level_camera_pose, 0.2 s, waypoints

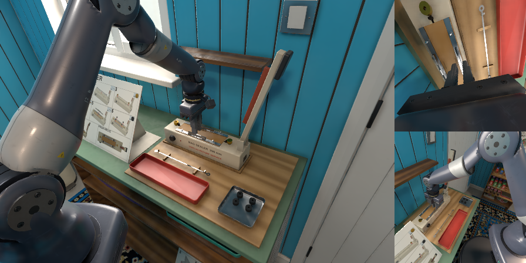R -31 479 676, 0 100 0, -56 0 -83, 13. Base. Camera 600, -3 59 81, 100 6 0
R492620419500600500444500417013 B500500500

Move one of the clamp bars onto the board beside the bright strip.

R492621419500600500445500417013
